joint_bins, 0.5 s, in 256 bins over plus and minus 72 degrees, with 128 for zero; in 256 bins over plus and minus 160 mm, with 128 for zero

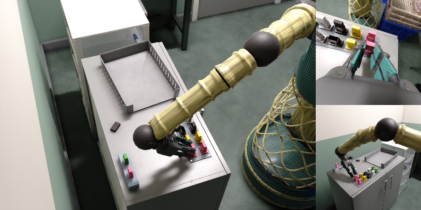R joints 113 -14 -23 62 -145 103 6, 806 -150 58, -68 24 -69, 36 93 -2, 23. Torso joints 534. Base. Camera 1398 350 1264, -41 -47 -78, -77 64 2

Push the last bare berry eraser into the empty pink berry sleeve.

126 128 128 127 128 127 128 34 128 128 128 128
